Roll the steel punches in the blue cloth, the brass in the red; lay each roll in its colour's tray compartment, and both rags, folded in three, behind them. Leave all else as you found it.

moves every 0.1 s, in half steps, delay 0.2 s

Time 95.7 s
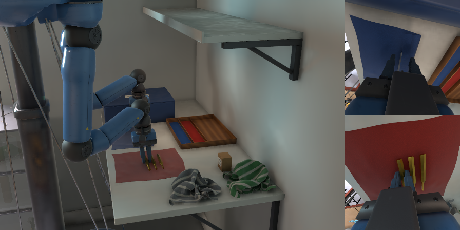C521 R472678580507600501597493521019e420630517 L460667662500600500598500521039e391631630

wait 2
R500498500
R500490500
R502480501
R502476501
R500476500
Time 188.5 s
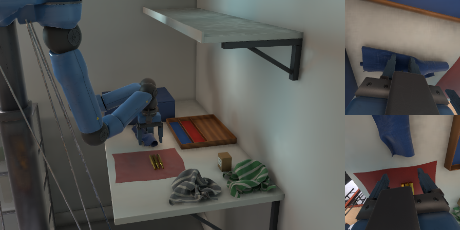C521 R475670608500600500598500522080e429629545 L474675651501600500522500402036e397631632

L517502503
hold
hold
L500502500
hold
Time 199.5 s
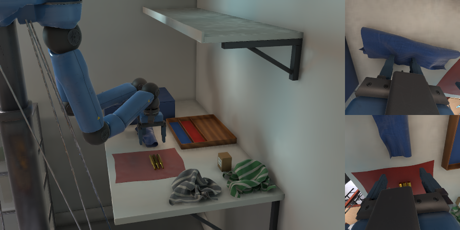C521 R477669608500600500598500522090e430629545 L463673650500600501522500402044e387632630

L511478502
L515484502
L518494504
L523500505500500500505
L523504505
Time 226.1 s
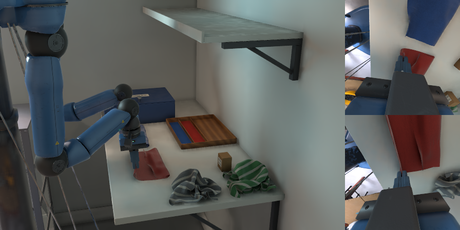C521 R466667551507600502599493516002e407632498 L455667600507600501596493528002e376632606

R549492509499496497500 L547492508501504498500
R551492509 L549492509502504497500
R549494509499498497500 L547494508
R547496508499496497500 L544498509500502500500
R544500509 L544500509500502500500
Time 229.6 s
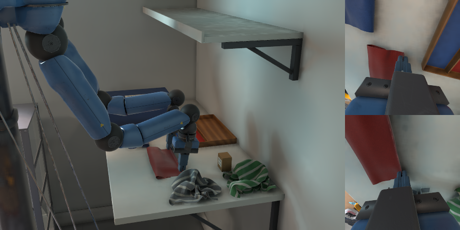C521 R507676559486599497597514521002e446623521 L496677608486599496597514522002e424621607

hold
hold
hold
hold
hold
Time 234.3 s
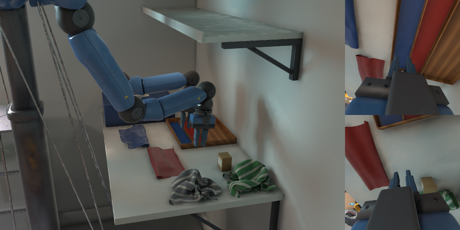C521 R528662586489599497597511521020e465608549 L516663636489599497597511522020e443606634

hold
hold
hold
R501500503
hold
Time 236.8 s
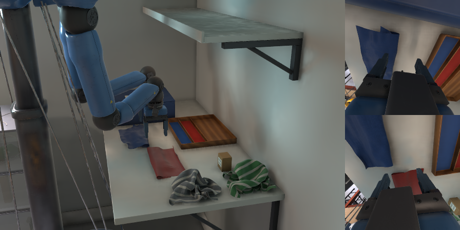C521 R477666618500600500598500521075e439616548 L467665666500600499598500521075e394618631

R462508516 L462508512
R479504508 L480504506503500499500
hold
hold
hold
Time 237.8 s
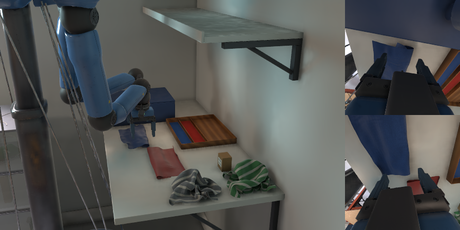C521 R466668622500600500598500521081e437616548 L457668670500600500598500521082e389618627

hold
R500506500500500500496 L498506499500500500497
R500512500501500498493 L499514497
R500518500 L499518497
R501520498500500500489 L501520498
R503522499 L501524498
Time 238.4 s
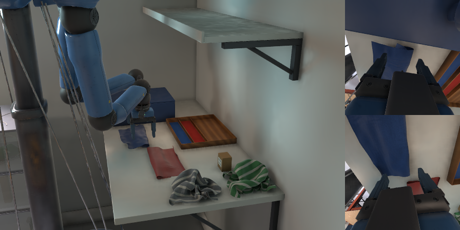C521 R467671622501600500598499521074e436616548 L457671670500600500598500521082e389618627

R502524501500500500497 L501524498500500500496
R502524501 L501522498
R500520500500500500496 L501520498
R500516500 L501516498
R500512500 L501512498
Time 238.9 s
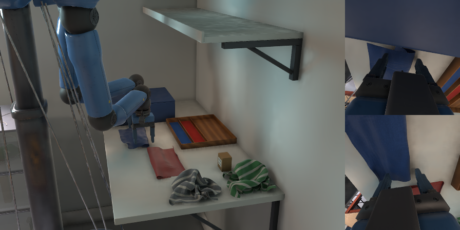C521 R467676622500600500598500521063e437616548 L457676669500600500598500521075e389618627

R500506500 L501506498
hold
hold
R500500500500500500496 L500500500500500500495
hold
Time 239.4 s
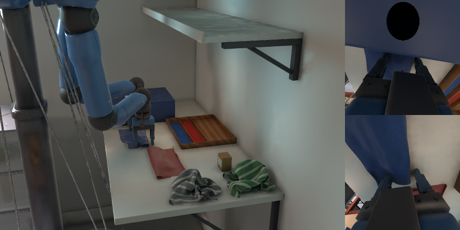C521 R467679622500600500598500521063e437616548 L457679669500600500598500521075e389618627

hold
hold
hold
hold
R500498500500500500493 L500498500500500500491
hold
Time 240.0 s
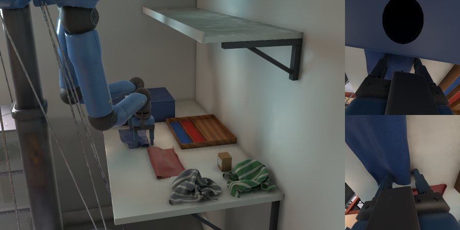C521 R467679622500600500598500521059e437616548 L457679669500600500598500521070e389618627

R500500500 L500500500
R500500500500500500492 L500500500500500500490
hold
hold
hold
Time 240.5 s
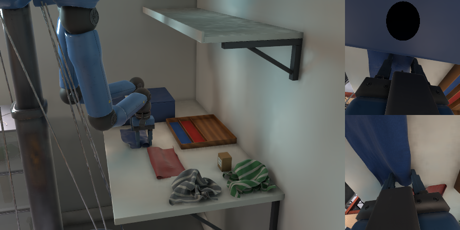C521 R467679622500600500598500521044e437616548 L457679669500600500598500521051e389618627

R500500500500500500490 L500500500500500500490
R500500500500500500490 L500500500500500500490
hold
hold
R500500500500500500494 L500500500500500500492
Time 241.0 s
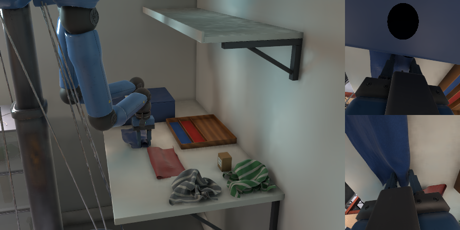C521 R467679622500600500598500521035e437616548 L457679669500600500598500521041e389618627

hold
hold
hold
R501500498500500500492 L500500500500500500490
L500500500500500500490
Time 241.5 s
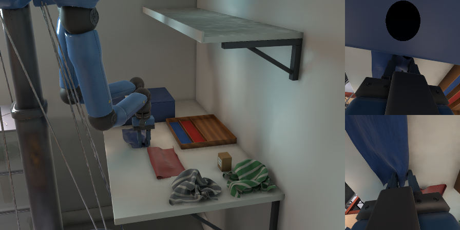C521 R467679622500600500598500521029e437616548 L457679669500600500598500521033e389618627

R500500500
hold
hold
R500500500500500500493 L500500500500500500493
hold
hold
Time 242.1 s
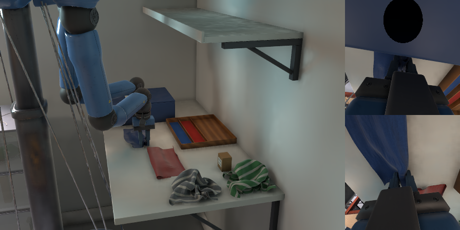C521 R467679622500600500598500521014e437616548 L457679669500600500598500521017e389618627

hold
R500500500500500500494 L500500500500500500491
hold
R500500500500500500494
R500500500500500500494
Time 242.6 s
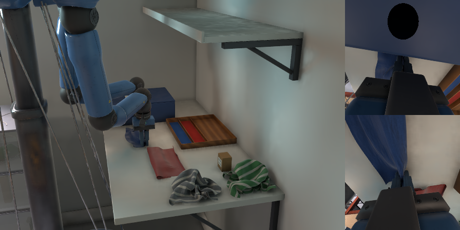C521 R467679622500600500598500521010e437616548 L457679669500600500598500521007e389618627

R501500498500500500495
R501500498500500500495
R500500500500500500495
hold
hold
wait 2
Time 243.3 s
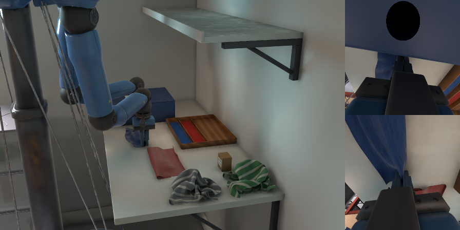C521 R467679622500600500598500521009e437616548 L457679669500600500598500521007e389618627

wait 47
R500494500 L500494500
R500488500 L500488500
R501484498 L502484501
R501480498 L502480501
R503478499 L503478499
R502476501 L503476499
R502476501 L503476502
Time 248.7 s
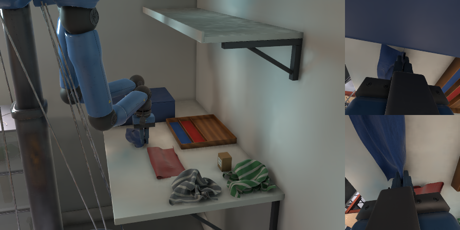C521 R468675622500600500598500521009e437616548 L457675669500600500598500521007e389618628

R502478501 L502478501
R503480499 L502478501
R502482501 L502480501
R500484500 L502484501
R500488500 L503488499
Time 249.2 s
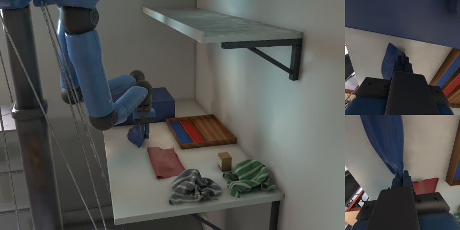C521 R468669622500600500598500521009e437616549 L458668669500600500598500521007e390618628

hold
R500498500 L500498500
hold
hold
hold
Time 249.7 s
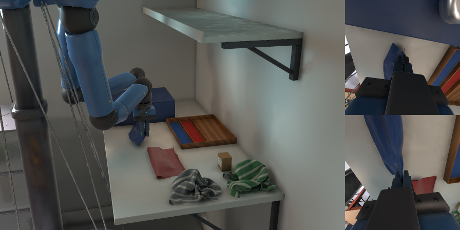C521 R468667623500600500598500521009e437616549 L458667669500600500598500521007e390618628

hold
hold
hold
hold
hold
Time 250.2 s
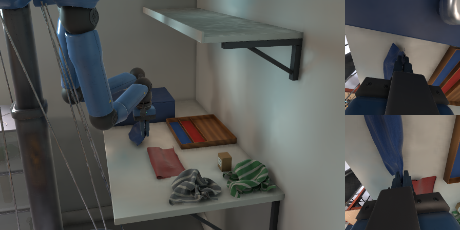C521 R468667623500600500598500521009e437616549 L458667669500600500598500521007e390618628

hold
hold
hold
R503506499 L501506498
R504514500 L503512499
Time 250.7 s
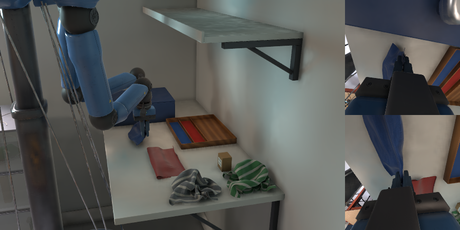C521 R468667623500600500598500521009e437616549 L458667669500600500598500521007e390618628

R506520501 L506518499
R506522501 L508522498
R507524500 L508526498
R506526501 L507526500
R506524501 L507524497
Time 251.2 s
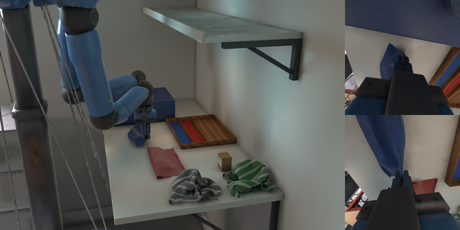C521 R470673623500600500598500521009e438616549 L460673669500600500598500521007e391618629

R506520501 L507522497
R504516500 L504516498
R504512500500500500510 L502512497500500500505
L503506495
R500502500500500500515 L502502497500500500520
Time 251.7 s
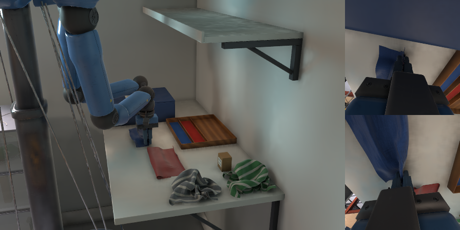C521 R471678623500600500598500521009e438615550 L461678669500600500598500521007e392618629

L500502496
R500500500500500500514 L500502496500498500531
R500498500 L500500496
R500498500500500500514 L500500496500500500516
L501500494
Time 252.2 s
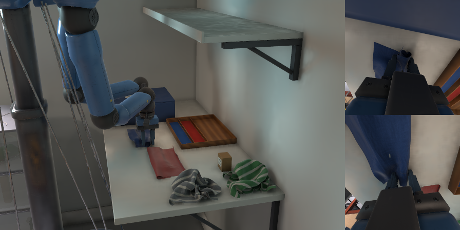C521 R471678623500600500598500521038e439615550 L462678667500600500598500522042e391618630

R500498500500500500504 L501498494500500500505
R501494498 L500494496
R501486498 L500486496
R501474498 L500474496
R500462500 L500462496500500500503
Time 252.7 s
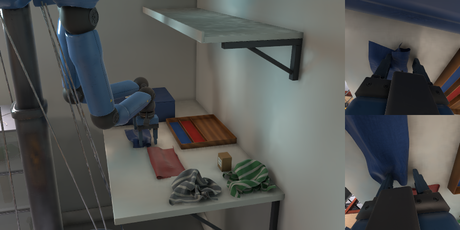C521 R472677623500600500598500521056e438615550 L462677666500600500598500522060e391618629

R500460500 L502458497
R503464499 L504462498
R504478498500502500500 L505472496
R504490498500504500500 L503482495500500500497
R504498493500508500500 L502486497
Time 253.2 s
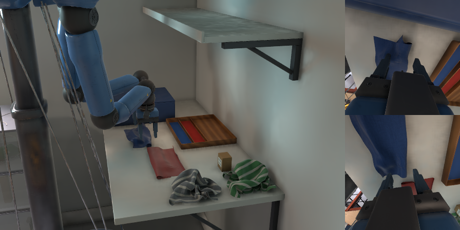C521 R472668623500600500598500521056e439615550 L463668665500600500598500522063e392618630

R506500490500514500500 L502488497
R508500484500520500500 L504490498500500500495
R509500478500524500497 L504492498500500500495
R510502473500528500500 L504494498
R511502471500532500500 L504494498
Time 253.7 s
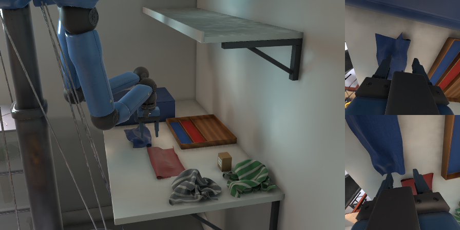C521 R474667620500600500600500508056e438616548 L464664664500600500598500521055e392618630

R511500471500536500500 L504494498
R511502471500536500500 L504494498498500499496
R512502470500536500500
R512502470500536500500 L501496498
R510502469500536500500
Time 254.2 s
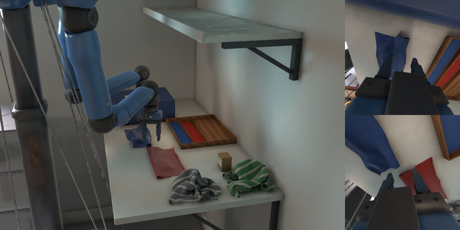C521 R477668612500600501597500477053e437617542 L465663664500600500598500522051e393618631

R510500469500536500497 L501496498
R510502469498536499500
R511502471498536499496
R509502470500536500500
R510500469500536500500
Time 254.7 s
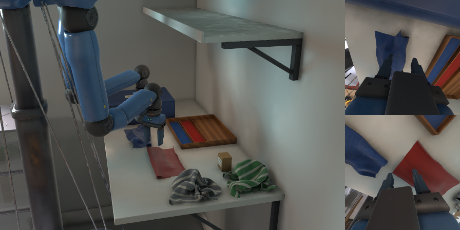C521 R480669604500600500583500445053e435618537 L465662663500600500598500522051e393618631

R512500470500536500500
R510502469500536500500
R509502470500536500500
R511500471500536500497
R509502470500534500500
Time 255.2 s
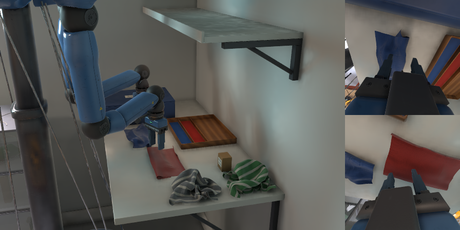C521 R483669594500600500557500418049e432618533 L465662663500600500598500522051e393618631

R509502470500534500500
R510500473500532500500
R508500476500526500500
R504502482498522499500
R504500486498516499497
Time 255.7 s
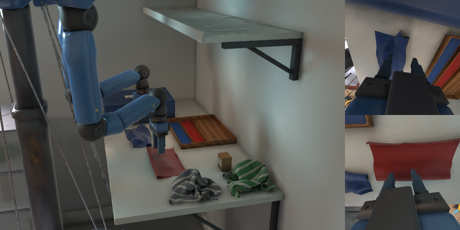C521 R486669587500600501529501404046e429618530 L465662663500600500598500522051e393618631

R504500493500508500500
hold
hold
R500498500500500500500
hold
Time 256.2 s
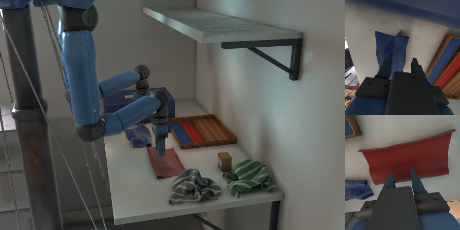C521 R487669585500600500521500402043e429618529 L465662663500600500598500522051e393618631

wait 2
R500508500
R500516500
R500520500
R500520500
R500516500
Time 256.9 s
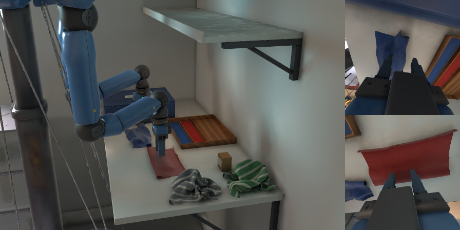C521 R487672585500600500522500402043e429618529 L465662663500600500598500522051e393618631

R500512500
R500508500
R498506499
R494502499
R489502498
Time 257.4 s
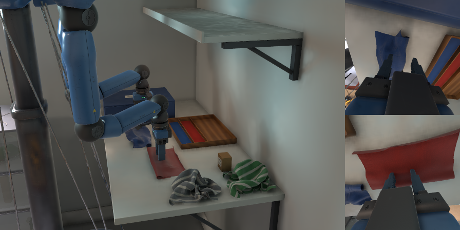C521 R487675585500600500522500402043e429618529 L465662663500600500598500522051e393618631

R486502496
R483502497 L500500500
R479504496
R477504495
R475502494
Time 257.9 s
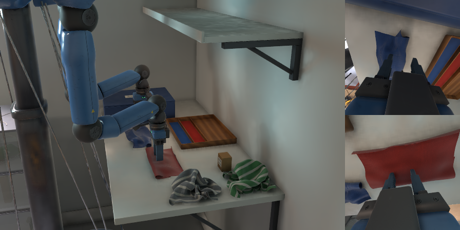C521 R483675584500600500521500402043e427618527 L465662663500600500598500522051e393618631

R474504493
R472504492
R472502492
R472504492
R471504494
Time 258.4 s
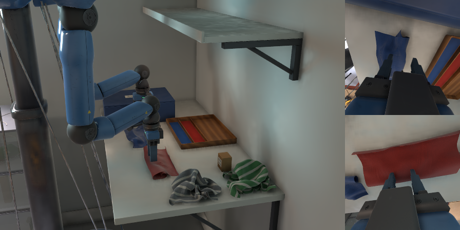C521 R477675583501600500522500402043e423618522 L465662663500600500598500522051e393618631

R471504494
R475504494
R480504494
R482504496
R483504497
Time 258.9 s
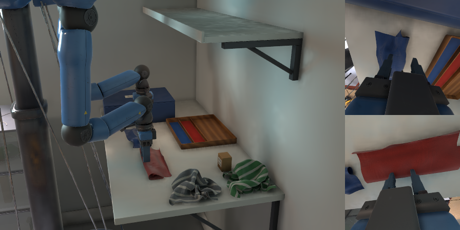C521 R470675581501600500522500402043e420617518 L465662663500600500598500522051e393618631

R486504496
R490506496
hold
R498504499
hold
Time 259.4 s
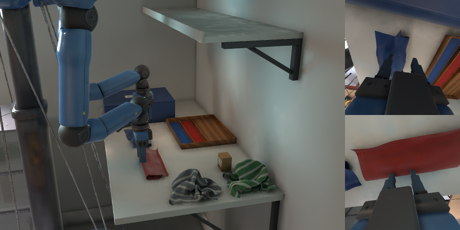C521 R467675581501600501522500402043e419617516 L465662663500600500598500522051e393618631

hold
hold
R498494499
R498486499
R504480500
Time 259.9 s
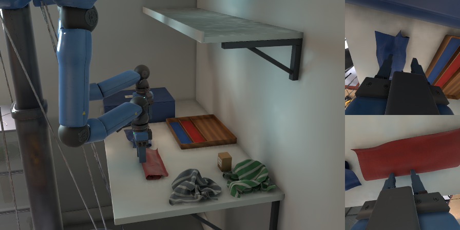C521 R467675581500600500522500402043e419617516 L465662663500600500598500522051e393618631

R509480501
R512484503
R518488504
R525494506499500502500
R527500505
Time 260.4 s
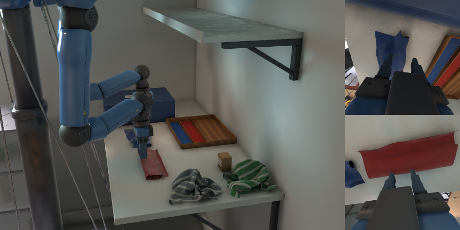C521 R470670581500600500522500402043e420617518 L465662663500600500598500522051e393618631

R527504505
R525504506
R517506503
R508510503500500500500
R504514500
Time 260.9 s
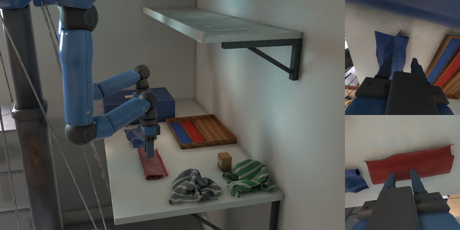C521 R476671583499600500522500402043e423618523 L465662663500600500598500522051e393618631

R503516499
R500516500
R497514501
R494508499499500502500
R489504498
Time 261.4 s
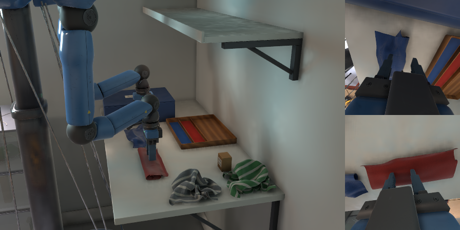C521 R477675583499600500521500402043e424618524 L465662663500600500598500522051e393618631

R486504496
R483504494
R480504494
R475504494
R474504493499500502500
